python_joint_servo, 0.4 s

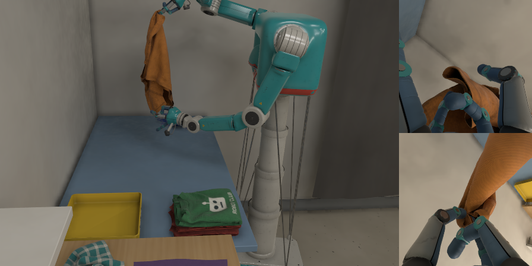R joints 98 31 -53 91 57 -92 -27, 551 -10 672, 73 16 -67, -21 98 0, 4, tips 0 -8 123, -17 0 79, 0 9 123, -98 0 106. L joints 14 -8 -17 60 -5 21 -88, 560 28 241, 90 -41 12, 41 91 0, 53, tips 0 33 123, 99 0 106, 0 -34 123, 17 0 79. Torso joints 673. Base. Camera 262 1585 786, 6 -92 -38, -100 -8 4
right.servo_j([1.708, 0.538, -0.926, 1.597, 0.998, -1.606, -0.463])
right.gripper.move(0.004)
right.move_thumb(0.000, -0.008, 0.123)
right.move_index(-0.017, 0.000, 0.079)
right.move_middle(0.000, 0.009, 0.123)
right.move_ring(-0.098, 0.000, 0.106)
left.servo_j([0.242, -0.141, -0.303, 1.054, -0.092, 0.374, -1.534])
left.gripper.move(0.053)
left.move_thumb(0.000, 0.033, 0.123)
left.move_index(0.099, 0.000, 0.106)
left.move_middle(0.000, -0.034, 0.123)
left.move_ring(0.017, 0.000, 0.079)
torso.move(0.673)
base.move(0.000, 0.000, 0.000)

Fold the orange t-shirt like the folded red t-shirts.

right.gripper.move(0.000)
right.move_thumb(0.000, 0.000, 0.118)
right.move_index(-0.017, 0.000, 0.080)
right.move_middle(0.000, 0.001, 0.119)
left.servo_j([0.241, -0.140, -0.304, 1.057, -0.092, 0.372, -1.533])
left.gripper.move(0.022)
left.move_thumb(0.000, 0.011, 0.123)
left.move_index(0.098, 0.000, 0.106)
left.move_middle(0.000, -0.021, 0.124)
left.move_ring(0.017, 0.000, 0.080)
